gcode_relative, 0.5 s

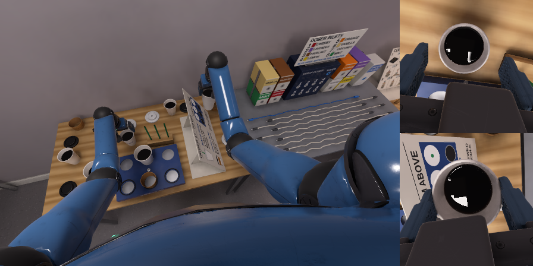R 668 -209 320, 30 0 -96, 0 -100 0, 80. L 660 268 141, 24 -1 -97, 0 -100 1, 94. Base. Head -14 60. Camera 96 -17 954, 48 -12 -87, -25 -97 0

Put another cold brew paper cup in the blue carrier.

T1 G91 G1 X-1.4 Y89.1 Z77.0 A0.0 B0.0 C0.0 S77.9
T2 G91 G1 X3.0 Y2.0 Z-3.0 A0.4 B-0.2 C0.0 S94.0
